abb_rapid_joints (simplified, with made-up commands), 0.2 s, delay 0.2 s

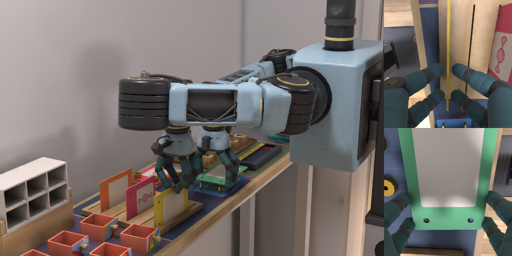R joints 78 28 -92 112 -103 87 84, 381 -44 863, 1 -1 -100, -100 -1 -1, 84, tips 19 -50 131, 19 51 131, -19 51 131, -19 -50 131. L joints 100 51 -106 127 -90 80 72, 372 152 911, 0 0 -100, 100 -6 0, 8, tips 19 12 130, 19 -12 129, -19 -12 130, -19 12 130. Torso joints 673. Base. Camera -336 1298 1455, 48 -83 -29, -87 -50 -1
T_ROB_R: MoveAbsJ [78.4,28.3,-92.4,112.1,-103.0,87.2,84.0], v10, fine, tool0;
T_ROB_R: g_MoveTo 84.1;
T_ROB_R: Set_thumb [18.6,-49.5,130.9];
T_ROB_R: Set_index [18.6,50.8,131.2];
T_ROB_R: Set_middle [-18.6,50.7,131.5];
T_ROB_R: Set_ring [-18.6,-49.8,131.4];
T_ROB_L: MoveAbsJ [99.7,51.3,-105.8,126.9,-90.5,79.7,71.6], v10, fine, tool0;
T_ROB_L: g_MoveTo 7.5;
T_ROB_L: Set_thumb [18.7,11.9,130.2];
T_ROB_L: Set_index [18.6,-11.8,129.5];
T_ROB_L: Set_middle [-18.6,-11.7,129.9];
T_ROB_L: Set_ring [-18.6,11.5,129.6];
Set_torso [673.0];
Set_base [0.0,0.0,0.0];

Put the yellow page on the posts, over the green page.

T_ROB_R: MoveAbsJ [77.6,26.4,-93.0,110.6,-104.1,86.4,84.6], v40, fine, tool0;
T_ROB_R: g_MoveTo 69.1;
T_ROB_R: Set_thumb [18.6,-33.8,131.0];
T_ROB_R: Set_index [18.6,26.9,131.2];
T_ROB_R: Set_middle [-18.6,26.4,131.4];
T_ROB_R: Set_ring [-18.6,-27.0,131.2];
T_ROB_L: MoveAbsJ [99.1,51.2,-106.2,126.9,-91.4,79.1,71.8], v20, fine, tool0;
T_ROB_L: g_MoveTo 0.0;
T_ROB_L: Set_thumb [18.7,5.3,131.3];
T_ROB_L: Set_index [18.6,-7.6,131.0];
T_ROB_L: Set_middle [-18.6,-6.0,131.4];
T_ROB_L: Set_ring [-18.6,7.4,131.2];
